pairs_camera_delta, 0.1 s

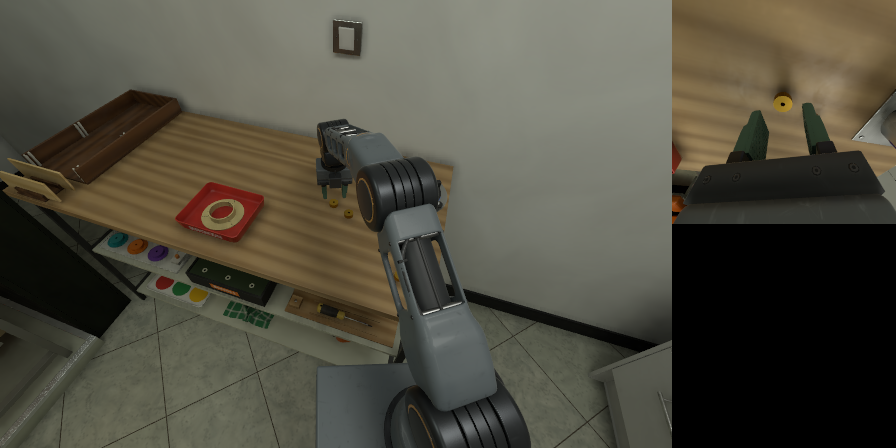R -5 -95 859, 0 62 78, 100 -6 5, 44. Base. Head -2 50. Camera 661, 0 -64 -77

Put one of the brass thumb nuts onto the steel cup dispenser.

position x=-2 y=+3 z=+5 rotation rx=-0.2 ry=-0.2 rz=-0.1 | base forward=+0 left=+0 turn_left=+0.0 | head pan=+0.2 tilt=+0.0
